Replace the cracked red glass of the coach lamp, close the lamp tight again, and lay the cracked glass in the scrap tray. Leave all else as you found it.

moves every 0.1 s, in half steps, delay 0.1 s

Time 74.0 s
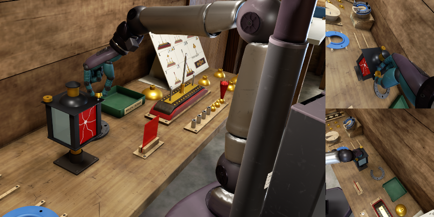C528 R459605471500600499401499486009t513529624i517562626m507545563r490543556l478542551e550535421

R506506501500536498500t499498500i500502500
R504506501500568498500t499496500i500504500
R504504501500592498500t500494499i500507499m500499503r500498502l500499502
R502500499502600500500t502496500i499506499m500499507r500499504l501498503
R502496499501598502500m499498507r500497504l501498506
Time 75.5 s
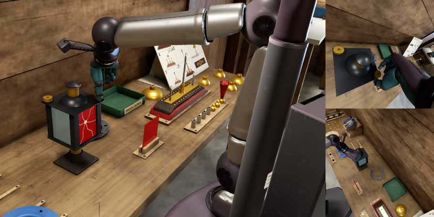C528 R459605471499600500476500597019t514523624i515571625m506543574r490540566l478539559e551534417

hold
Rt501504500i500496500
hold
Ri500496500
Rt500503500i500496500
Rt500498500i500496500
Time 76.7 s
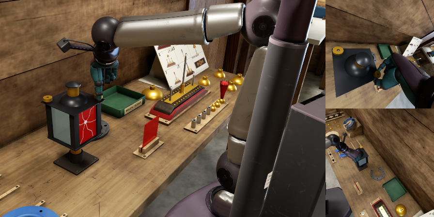C528 R459606471500600500476500597011t515526624i516562625m506543573r490540565l479540558e551534417

Ri502488496m500500497l501500497
R502500499500490500500m500500497r500500497
R502500499500460500500m500500497r500500497l500500498
R504500499498430500500m500500497r500500497l500500498
R504500499500412500500m500500497r500500497l500500498
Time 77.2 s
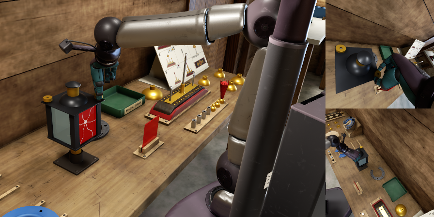C528 R459606471500600499460501592010t516528624i516562625m506543568r490540561l479540555e553534414

R504498499500406500500
R502498500501408502500t498509498m500500497r500501497l500501498
R502498500501408502500
R502498500501406502500
R502498500501404502500t494507498m500501498r499501498l500501498
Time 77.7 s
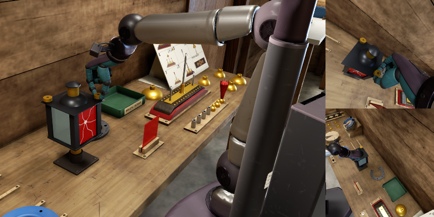C528 R460606472501600500411501545009t518530624i515563625m507544565r490541557l478541552e555534411

R500498498500394502500
R499498494500390502500t498506498r500501499
R500498492497412503500m500501499r500502499e478504563
R502496492497446503500t502505499i502485495
hold
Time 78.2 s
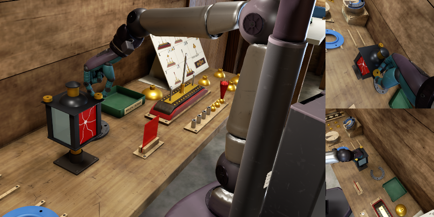C528 R459606472500600500401500489008t514531623i515562625m507545562r490543556l478541551e551535421

R504494493i502487496
R504494493
R504492493i502488496
Ri502487496
Rt502507498
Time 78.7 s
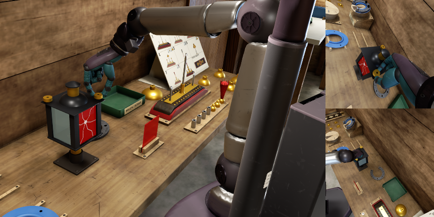C528 R459605472499600500401499487008t513530623i515562625m507545562r490543556l478541551e551535421

hold
Rt503509498i502487496
hold
hold
R505502497500506498500t501505499i501493498
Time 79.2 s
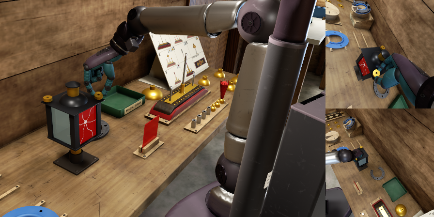C528 R459605471499600500401499487008t514530624i515561625m507545562r490543556l478541551e551535421

R505506497500516498500t500501500i500499500
R505506497500548498500t500498500i500502500
R505506497498580500500t500496500i500504500
R504502499500598500500t501494500i500506500m500500502r500499502l500499501
R502500499500600502500t501494501i500506500m500499505r500498504l500499504
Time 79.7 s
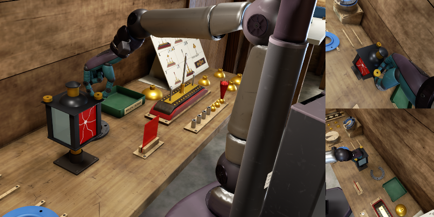C528 R459606471501600499402501522014t513526624i515566625m507545563r490543556l478541551e554534414

R502498499501596502500t502497501m500499506r500497505l500499503
R500498498501592502500m500500506r500499506l501499505
R500498498502592500500m500500506
R500498500500594500500m500500502r500501503l500500503
R501496502502600500500m500500502r500500502l500500502
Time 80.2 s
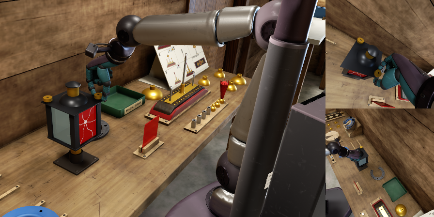C528 R460606471501600499436501577019t515523625i515571625m507544572r490541563l478540557e555534411

R501494504501598502500m500500502r500500502l500500502
R501494504503574503500
Rr500499501
Rm500499501r500499501l501499501
hold
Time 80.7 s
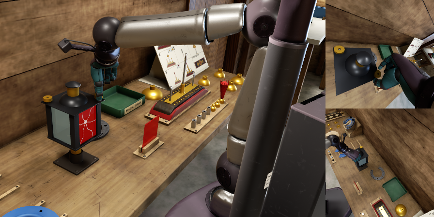C528 R459606471499600500476500597019t515523625i515571625m507544574r490540566l478539559e551534417

hold
Rt500502500
Rt500506500i500496500
hold
Rt500506500i500495500
Rt500500499i500495500
Ri500495500
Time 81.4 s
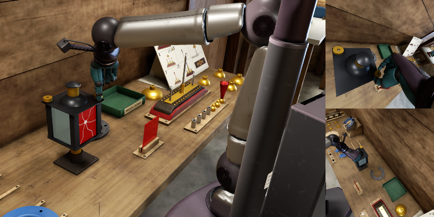C528 R459606471499600500476500597012t515528625i515566625m507543574r490540566l479539560e551534417

Ri500495500
Rt500506499i500497499l500500499
Rt501512498i501494498m500500498r500500498l500500498
Rt501516496i502490496m500500497r500500497l501500497
Rt501514497m500500497r500500497
